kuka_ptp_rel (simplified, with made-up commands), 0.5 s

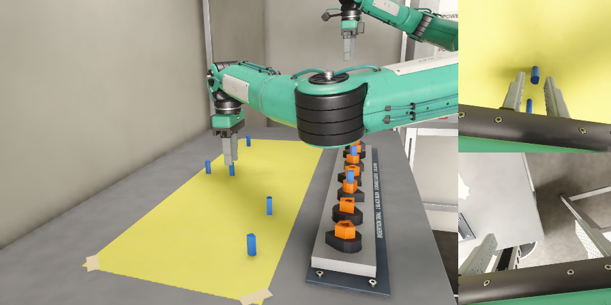R joints 115 65 -88 113 -71 108 -129, 480 -345 267, 0 0 -100, 0 -100 0, 110. L joints 80 37 -77 80 81 -95 -133, 687 241 48, 0 0 -100, -9 100 0, 28. Torso joints 569. Base. Camera 309 1012 326, 43 -86 -29, -90 -43 -5

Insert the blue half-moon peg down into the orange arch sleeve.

L: PTP_REL {A1 -0.98, A2 -0.16, A3 -0.26, A4 -0.33, A5 -0.61, A6 0.96, A7 -0.18}
L: GRIP(0.0)
